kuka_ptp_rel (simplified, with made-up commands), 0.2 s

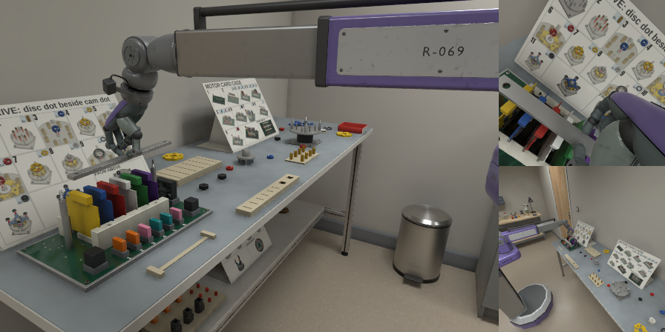R joints 7 88 231 -3 -65 7, 820 -86 161, -23 5 -97, 95 -22 -23, 0, tips 18 32 105, 18 62 105, 7 32 70, -8 29 64, -17 31 57. Torso joints 704. Base. Camera 336 520 394, 30 -90 -32, -95 -32 2

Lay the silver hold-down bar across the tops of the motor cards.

PTP_REL {A1 -1.30, A2 -0.09, A3 12.0, A4 -0.33, A5 -0.39, A6 1.44}
